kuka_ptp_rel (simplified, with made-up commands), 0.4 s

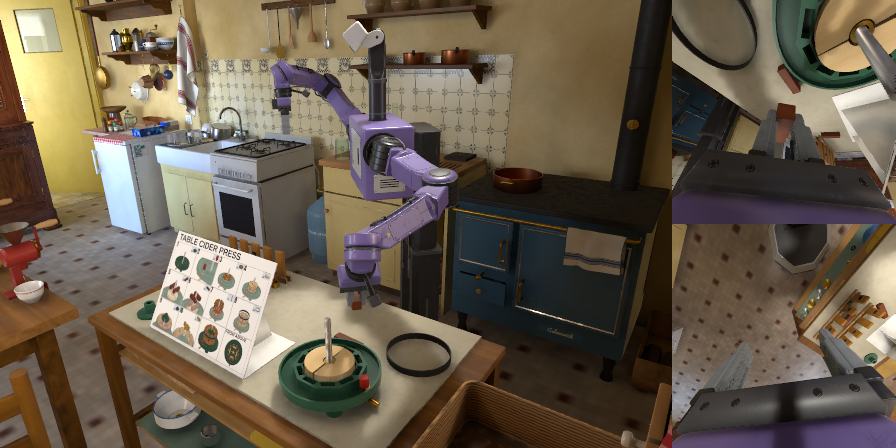R joints 151 54 64 115 -5 -125 100, 370 -206 487, 0 0 -100, 0 100 0, 94. L joints 102 112 71 73 -25 -124 -83, 239 647 199, 1 -50 -86, 100 3 0, 23. Torso joints 810. Base. Camera 391 1691 794, -10 -93 -35, -99 12 -4

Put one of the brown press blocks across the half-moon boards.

R: PTP_REL {A1 -0.04, A2 -0.18, A3 0.03, A4 -0.08, A5 0.01, A6 0.06, A7 0.01}
L: PTP_REL {A1 1.03, A2 -4.25, A3 -6.33, A4 -12.53, A5 -1.24, A6 18.45, A7 6.06}
L: GRIP(0.0)
